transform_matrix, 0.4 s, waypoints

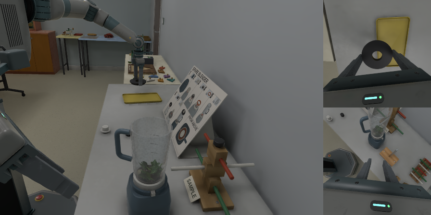R 512 -345 274, 28 41 -87, 83 -56 0, 44. L 361 760 103, 0 0 -100, 50 -86 0, 111. Base. Camera 709 -596 550, -12 90 -42, 99 15 6
right matrix: 0.485 0.829 0.278 0.512 0.718 -0.559 0.414 -0.345 0.498 -0.001 -0.867 0.274; gripper: 0.044
left matrix: 0.863 0.505 0.001 0.361 0.505 -0.863 0.004 0.760 0.003 -0.002 -1.000 0.103; gripper: 0.111
base: 0.000 0.000 0.000

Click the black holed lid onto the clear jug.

right matrix: 0.485 0.829 0.278 0.512 0.718 -0.559 0.415 -0.345 0.500 -0.002 -0.866 0.274
left matrix: 0.864 0.504 -0.001 0.401 0.504 -0.864 -0.004 0.613 -0.003 0.003 -1.000 0.191; gripper: 0.099
base: 0.000 0.000 0.001
